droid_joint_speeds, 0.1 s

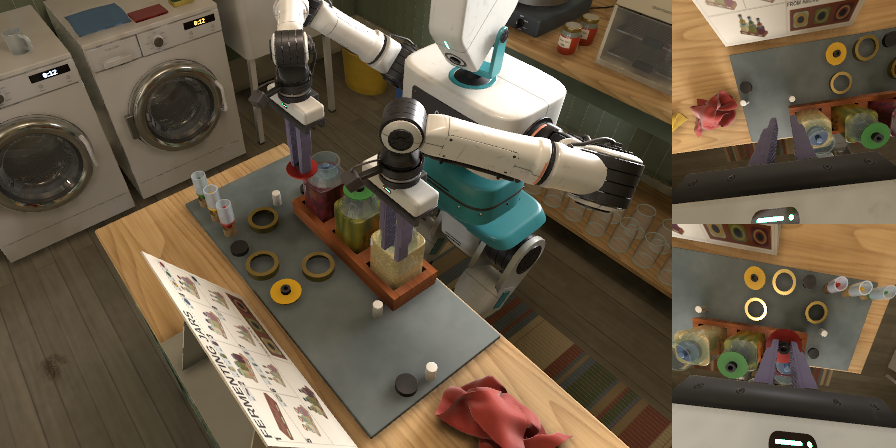R joints 131 24 -106 84 -54 96 -123, 449 -109 1114, 1 0 -100, 1 -100 0, 21. L joints 132 35 -107 84 -57 102 -133, 460 201 1128, 0 0 -100, 0 -100 0, 24. Torso joints 314. Base. Camera 887 641 1824, -40 -57 -72, -80 60 -3

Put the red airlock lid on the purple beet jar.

[0.27, 0.43, 0.09, 0.84, 0.18, -0.06, 0.42, 1.00, 0.00, 0.00, 0.00, -0.02, 0.00, 0.01, -0.02, 0.81, -0.004, 0.000, 0.000, 0.00]
